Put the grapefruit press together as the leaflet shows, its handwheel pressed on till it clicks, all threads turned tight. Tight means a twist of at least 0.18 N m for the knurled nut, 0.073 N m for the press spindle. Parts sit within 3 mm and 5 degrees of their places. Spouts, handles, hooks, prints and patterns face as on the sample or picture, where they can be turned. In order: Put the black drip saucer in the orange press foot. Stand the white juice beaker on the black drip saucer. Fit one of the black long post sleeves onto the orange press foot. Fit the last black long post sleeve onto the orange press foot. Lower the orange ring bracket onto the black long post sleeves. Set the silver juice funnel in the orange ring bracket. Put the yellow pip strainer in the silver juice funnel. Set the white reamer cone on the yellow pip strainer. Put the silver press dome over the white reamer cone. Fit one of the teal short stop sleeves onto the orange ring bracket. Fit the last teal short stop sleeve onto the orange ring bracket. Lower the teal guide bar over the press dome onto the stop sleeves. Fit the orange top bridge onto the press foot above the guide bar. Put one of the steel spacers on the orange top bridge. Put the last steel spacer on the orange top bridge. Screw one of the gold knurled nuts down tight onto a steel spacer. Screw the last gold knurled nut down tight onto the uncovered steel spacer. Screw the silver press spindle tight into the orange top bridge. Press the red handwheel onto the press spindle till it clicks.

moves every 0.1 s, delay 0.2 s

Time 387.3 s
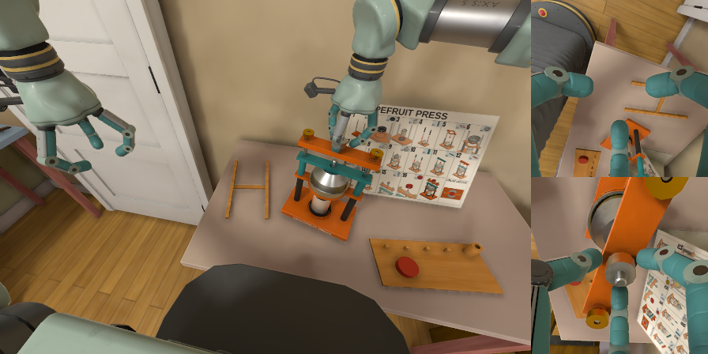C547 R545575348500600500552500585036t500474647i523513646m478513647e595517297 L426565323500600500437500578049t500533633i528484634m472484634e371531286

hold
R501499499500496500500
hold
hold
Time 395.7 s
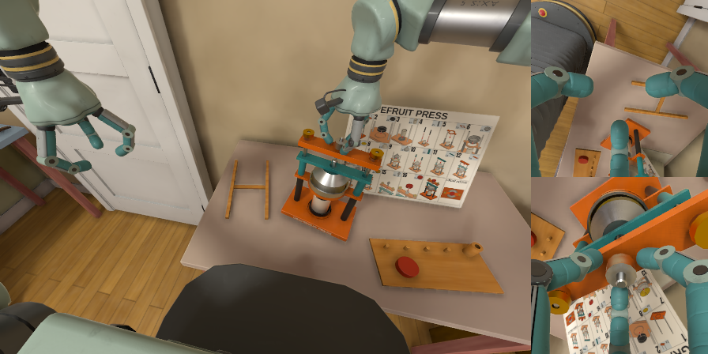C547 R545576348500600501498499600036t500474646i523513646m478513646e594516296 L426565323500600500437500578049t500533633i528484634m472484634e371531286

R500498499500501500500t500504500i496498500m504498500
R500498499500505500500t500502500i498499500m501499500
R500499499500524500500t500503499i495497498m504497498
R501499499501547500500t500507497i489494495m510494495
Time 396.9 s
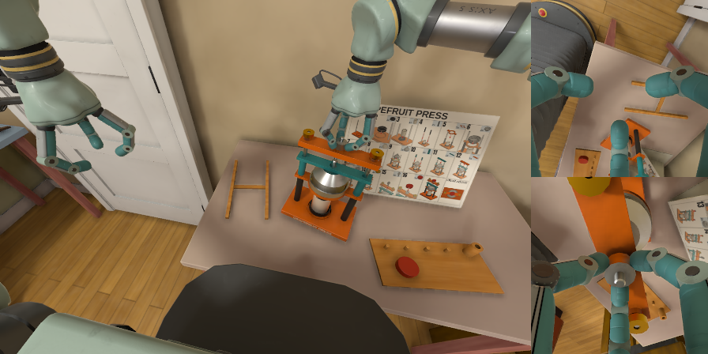C547 R545576348500600501598500519023t500481645i518509646m484510645e595519297 L426565323500600500437500578049t500533633i528484634m472484634e371531286

R502499498500575501500
R502499498500575500500i484494492e499511505
R502499498500575500500
R502499498500575500500
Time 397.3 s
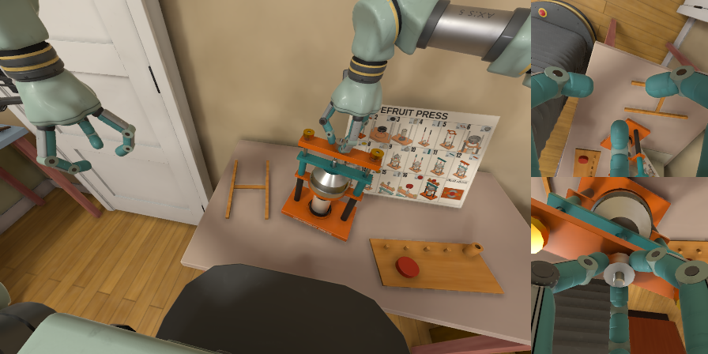C547 R545576348500600501578501437023t500480646i518508646m483509645e596521298 L426565323500600500437500578049t500533633i528484634m472484634e371531286

R502499498500576501500t500511495i486494493
R502499498500576501500
R502499498500575500500
R502499498500575500500
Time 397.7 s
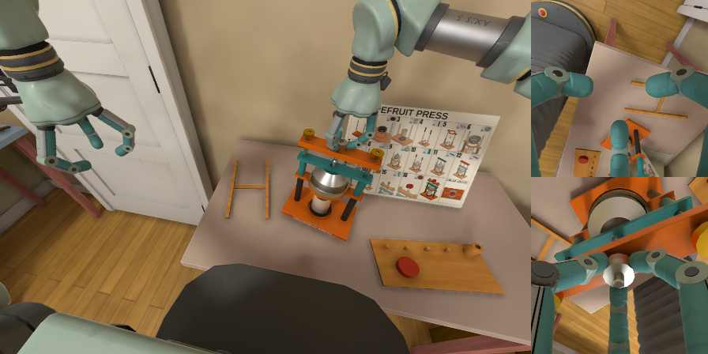C547 R545577348500600501502501400023t500480646i517509645m483509645e597524299 L426565323500600500437500578049t500533633i528484634m472484634e371531286

R501499498500575500500
R501499498500575501500e499515505
R501499497500575501500
R501499497500575501500
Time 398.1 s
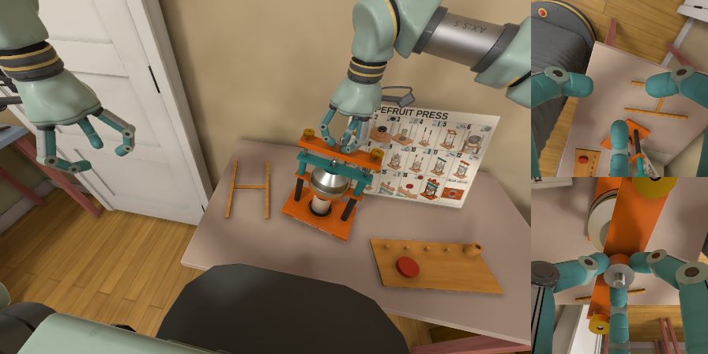C547 R545577348500600501425501434023t500481645i517509645m482509645e597527300 L426565323500600500437500578049t500533633i528484634m472484634e371531286

R501499498500575501500
R501499498500575501500
R501499498500575501500i487492493m516492492
R501499498499575500500e495517506
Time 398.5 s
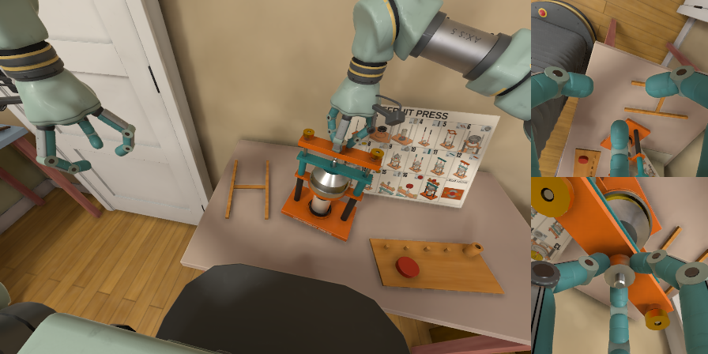C547 R545577348500600501401500515023t500481645i517510645m482510646e597532301 L426565323500600500437500578049t500533633i528484634m472484634e371531286

R501499498499575501500
R501499498500571501500
R501499498500551500500
R501499498500528500500
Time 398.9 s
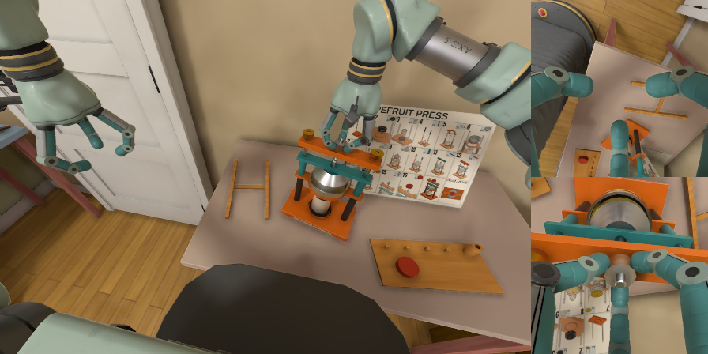C547 R545577348500600500447500585023t500482645i517510646m483510645e596537302 L426565323500600500437500578049t500533633i528484634m472484634e371531286

hold
hold
hold
Rt500507497i489494495m511493495
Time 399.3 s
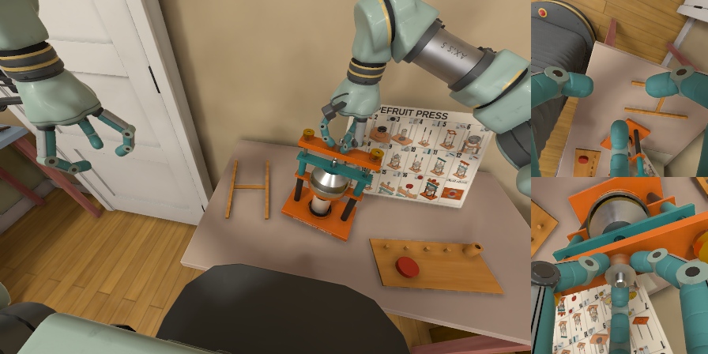C547 R545577348500600501480499598023t500482645i518510646m483510645e596540303 L426565323500600500437500578049t500533633i528484634m472484634e371531286

R501498498500499500500t500502499i496498498m504498498
Rt500499500i501500500m499500500
R501498498500495500500t500498500i502501500m498501500
R501499498500475500500t500497500i502501500m497501500
R501499498500452500500
R501499499501435500500
R501499499501428500500t500498500i501501500m499501500
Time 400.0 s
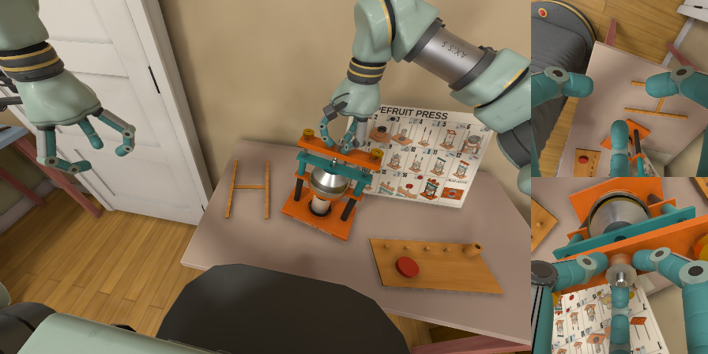C547 R545577348500600500473500596028t500479645i520511646m481512646e596540303 L426565323500600500437500578049t500533633i528484634m472484634e371531286

R501498499500426500500t500497500i502501500m499501500
R501499499500425499500t500497501m498501501
R501498499500425499500i501501500
R501499498500425500500e499490498
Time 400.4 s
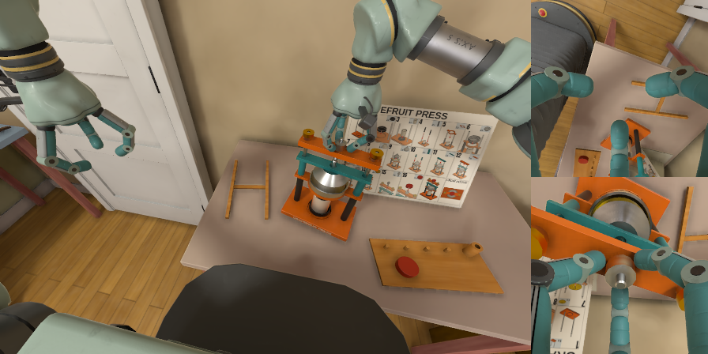C547 R545577348500600501413499549032t500476645i521512646m479513646e597535302 L426565323500600500437500578049t500533633i528484634m472484634e371531286

R501498498500425500500
R501499498500425500500
R501499499501424500500
R501499499501424500500
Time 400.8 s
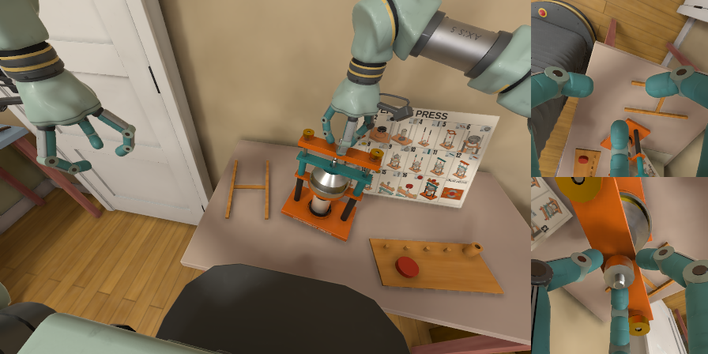C547 R545577348500600500406500465035t500474646i522513646m478513647e597530301 L426565323500600500437500578049t500533633i528484634m472484634e371531286

R501498499501425500500
R501499498500425499500
R501498498500425499500
R500499499500425499500
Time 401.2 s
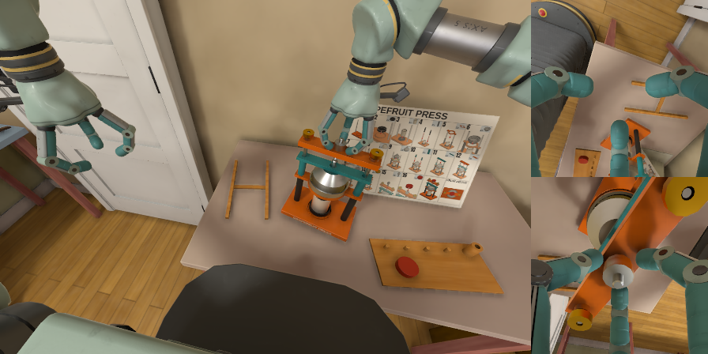C547 R545577348500600501468501405035t500474646i522513646m478513647e597526299 L426566323500600500437500578049t500533633i528484634m472484634e371531286

R500498499500425500500
R501499499500425500500
R501499498500425500500e498496499
R501499498501425500500
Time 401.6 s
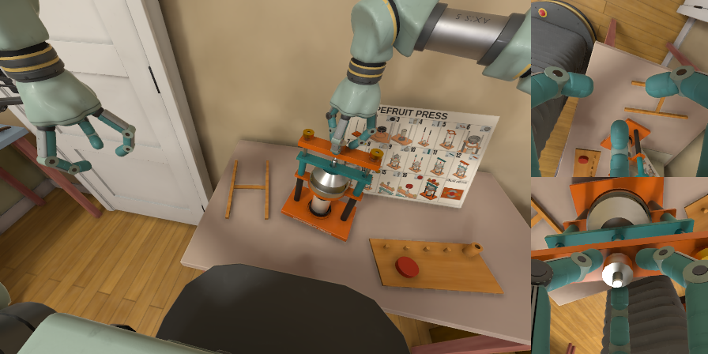C547 R545577348500600500551500414035t500474646i522513646m478513647e596522298 L426566323500600500437500578049t500533633i528484634m472484634e371531286

R501499498500425500500
R501499499500425500500
R501498499500425499500
R500498499501424500500
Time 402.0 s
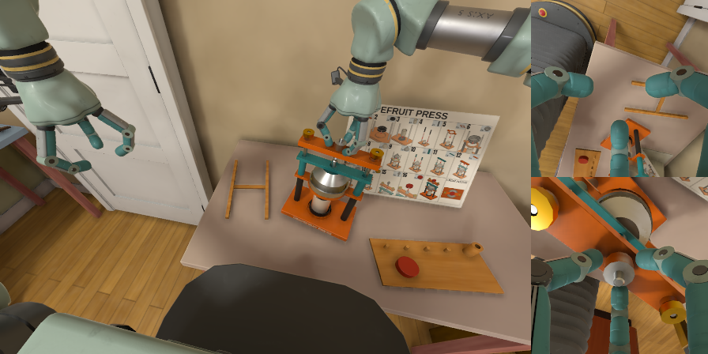C547 R545577348500600501599500484035t500474646i522513646m478513647e596520298 L426565323500600500437500578049t500533633i528484634m472484634e371531286

R500499498500424500500
R501499498500424500500
R501499498500425499500
R501498499501429500500
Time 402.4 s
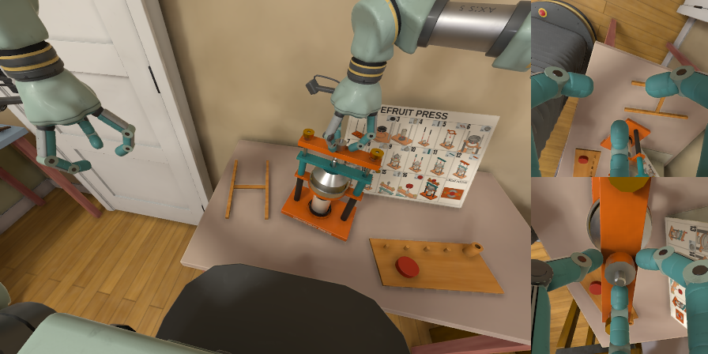C547 R545577348500600501575500566035t500474646i522513646m478513647e595518297 L426565323500600500437500578049t500533633i528484634m472484634e371531286

R500499499500449500500
R501499498500473500500
hold
hold
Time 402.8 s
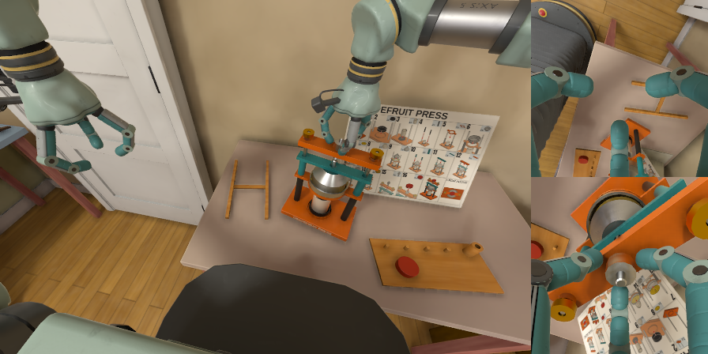C547 R545577348500600501505499600035t500474646i522513646m478513647e595516296 L426565323500600500437500578049t500533633i528484634m472484634e371531286

R501499499
R501499499500500500500
hold
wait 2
Rt500504500i497498500m504497500
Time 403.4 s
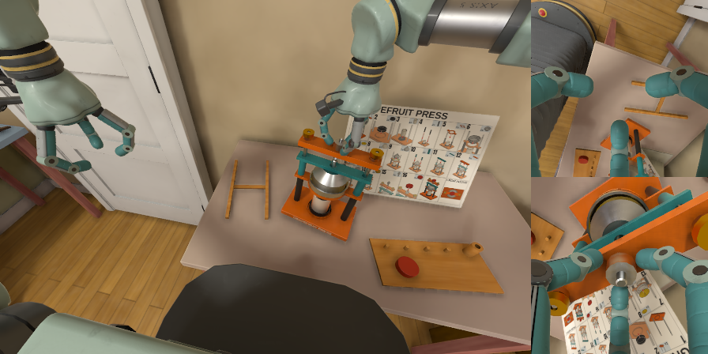C547 R545577348500600500497500600035t500474646i522513646m478513647e594516296 L426565323500600500437500578049t500533633i528484634m472484634e371531286

hold
Rt500504501i497498501m505497500
R500499498500504500500t500501500i499500500m501500499
R501499498500523500500t500503499i496498498m505497498
R501499498500544500500t500507496i490495495m510494495
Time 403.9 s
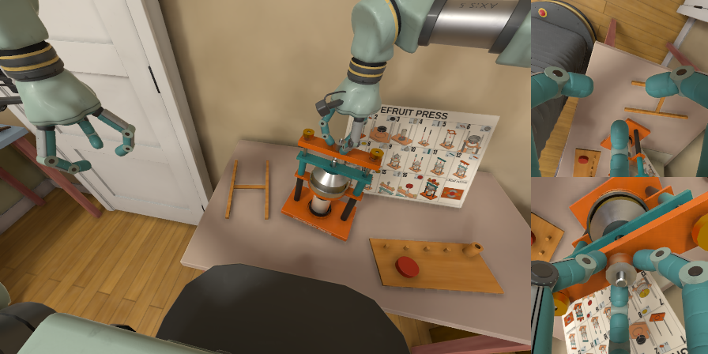C547 R545577348500600500497500600027t500478647i520511647m482510647e594516296 L426565323500600500437500578049t500533633i528484634m472484634e371531286

R501499498500560501500t500511495i485492492m515491492
R501499498500567501500i485492492m515491492e501509504
R501498498500569501500
R501498498500570500500
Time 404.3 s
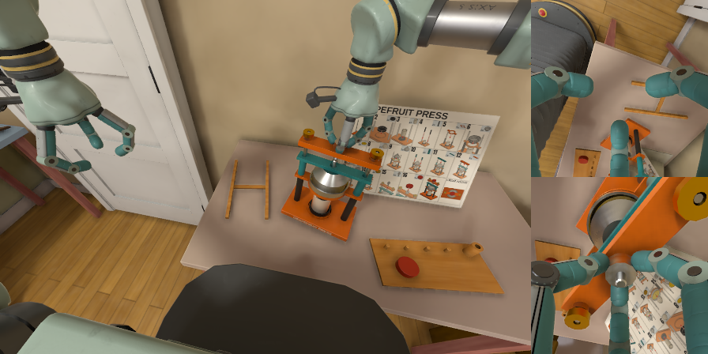C547 R545577348500600500544500590023t500481645i518510645m484509646e595516296 L426565323500600500437500578049t500533633i528484634m472484634e371531286

R501498498500570500500i485493493
R501498499500570500500m513492493
R501498499501569500500
R501498498501569500500
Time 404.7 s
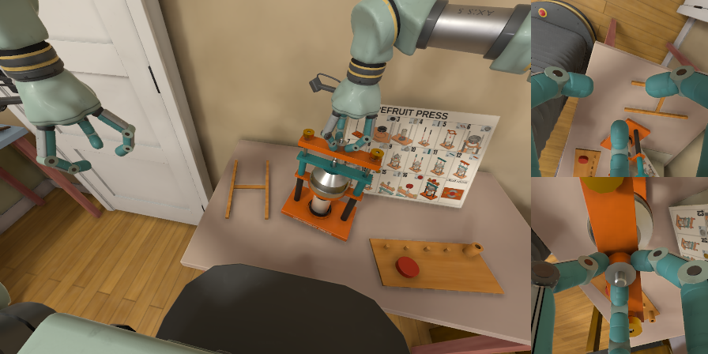C547 R545577348500600500595500530023t500481645i519509645m484509645e595519297 L426565323500600500437500578049t500533633i528484634m472484634e371531286

R501498498501569500500
R501498498500568501500
R502498498500562501500
R502498498500553501500e500510504
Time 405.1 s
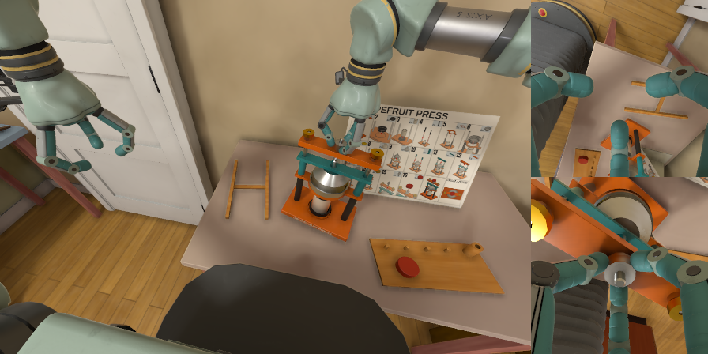C547 R545577348500600501588500453023t500480646i518509645m484509646e596520298 L426565323500600500437500578049t500533633i528484634m472484634e371531286

R502498498500545500500
R502498498500537500500
R502498498500525500500
R502498498500513500500t500511495i486496494m514493493
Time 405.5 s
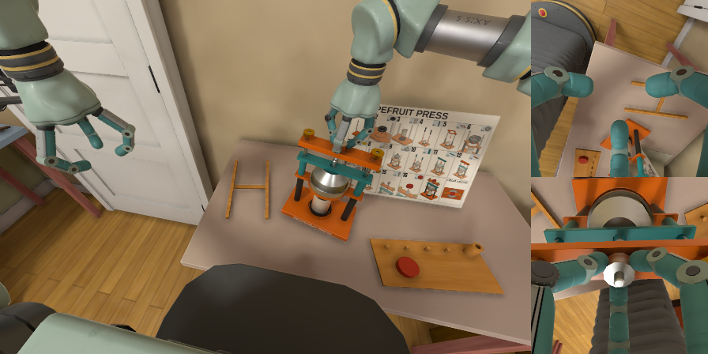C547 R545577348500600501545501410023t500480646i518508645m484508646e597523298 L426565323500600500437500578049t500533633i528484634m472484634e371531286

hold
hold
R502498498
hold
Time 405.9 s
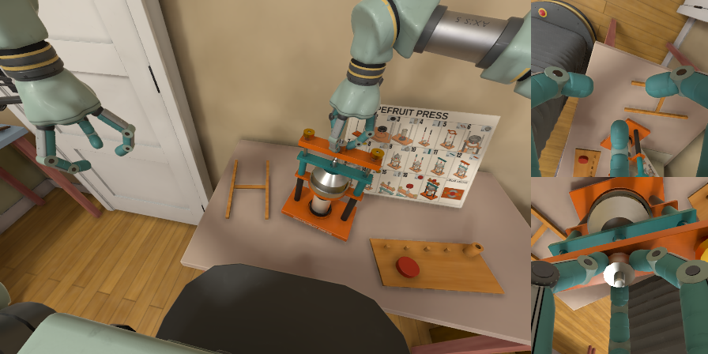C547 R545577348500600501529501404023t500480646i518508645m484509646e597524299 L426565323500600500437500578049t500533633i528484634m472484634e371531286

R502498498500510500500
R502498498500527500500
R502498498500539500500i485497493m513491492
R502498498500539500500
R502498498500535500500
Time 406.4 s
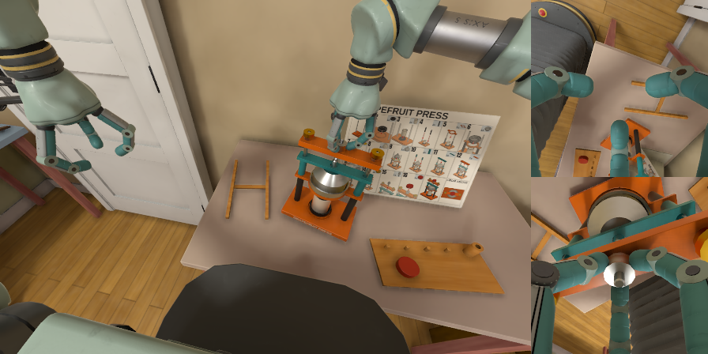C547 R545577348500600501513501401023t500480646i519508645m484510646e597524299 L426565323500600500437500578049t500533633i528484634m472484634e371531286

R502499498500531500500
R501499498500525500500i486498494m512487492
Ri486499495m511485492
Rm510483492
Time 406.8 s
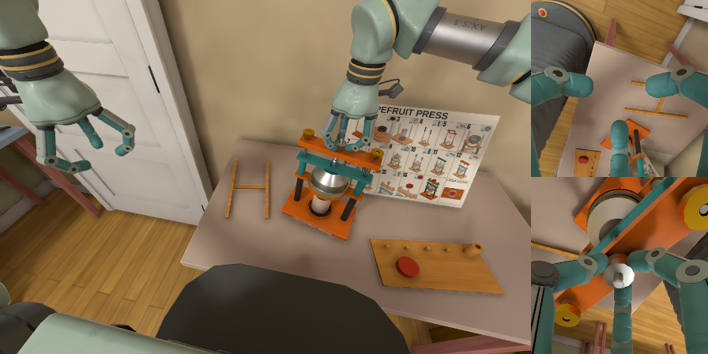C547 R545577348500600501473501404023t500480646i517507645m486513646e597526299 L426565323500600500437500578049t500533633i528484634m472484634e371531286

hold
Rt500512495i487499495m509482492
hold
Rt500509496i491499497m509489494
Rt500503499i497500499m502495499
Rt500499500i501500500m499500500
Rt500498500i502501500m498501500
Rt500497500i502501500m497501500
Rt500496500i503502500m496502500
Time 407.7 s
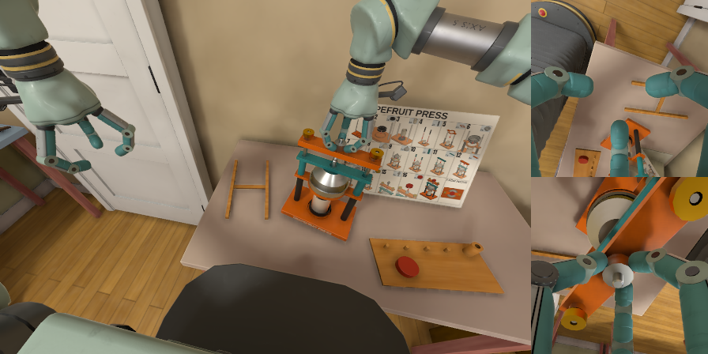C547 R545577348500600501465501406025t500479646i517508645m485514646e596526300 L426565323500600500437500578049t500533633i528484634m472484634e371531286

Rt500488500i511507501m487505500
Rt500481500i518512501m480508500
Rt500481500i518512501m480508500
Rm487505500
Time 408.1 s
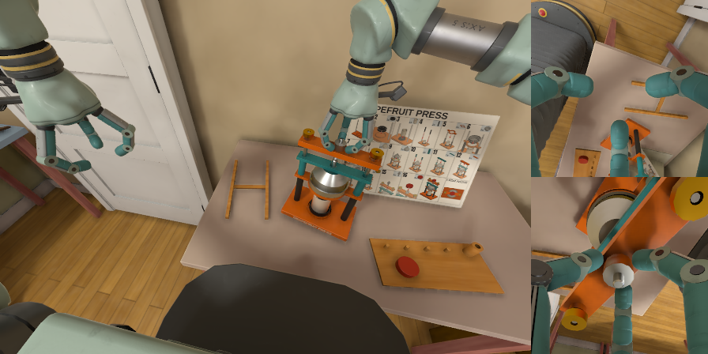C547 R545577348500600501465501406036t500472646i522511645m480516646e596526299 L426565323500600500437500578049t500533633i528484634m472484634e371531286

hold
Ri503502500
R501496499
R501485498
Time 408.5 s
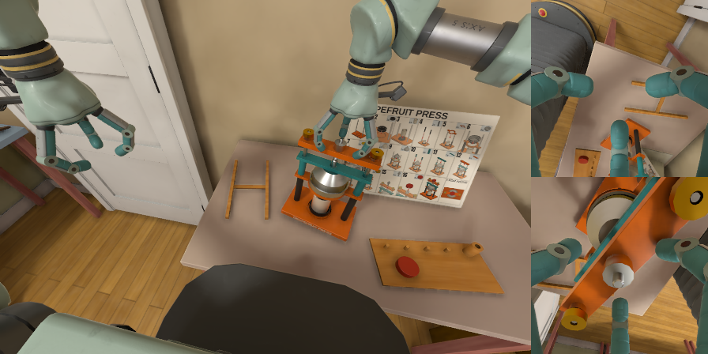C547 R545577348500600501465501406075t500454646i539523646m461523646e596526300 L426565323500600500437500578049t500533633i528484634m472484634e371531286

R503473497
R514466488500499500500
R528468477500497500500
R545481464500496501500
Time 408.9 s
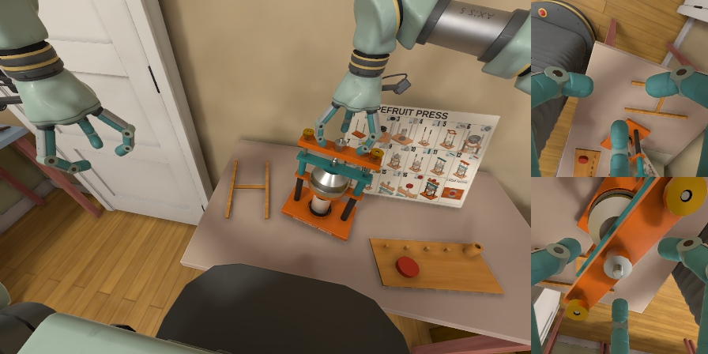C547 R545574348500600500465500406077t500454646i540523646m460524646e596524299 L426565323500600500437500578049t500533633i528484634m472484634e371531286

R555497456500494501500
R560513452500494500500
R558525452500493500500
R552537455500494500500
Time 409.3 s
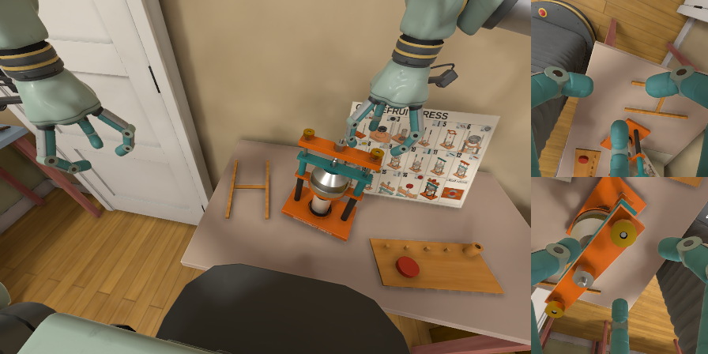C547 R560567337500600501469501405077t500453646i540523646m460524646e608519289 L426565323500600500437500578049t500533633i528484634m472484634e371531286

R545548460500495500500
R537559465499496500500
R530566469
R526569471499498500500
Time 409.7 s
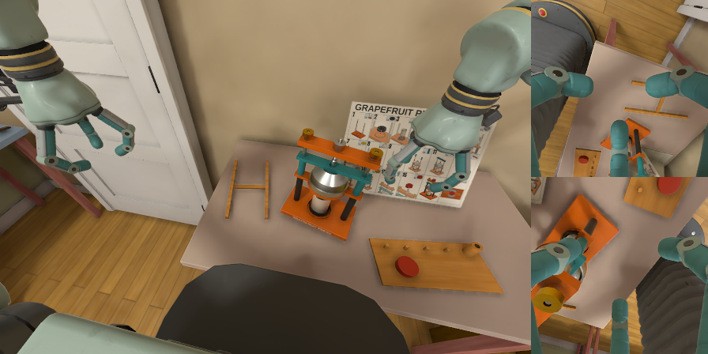C547 R577580322500600501476501403077t500453646i540523646m460524646e626527275 L426565323500600500437500578049t500533633i528484634m472484634e371531287

R525570472500498500500
R524570472
R524570473500498500500
R523569474500498500500
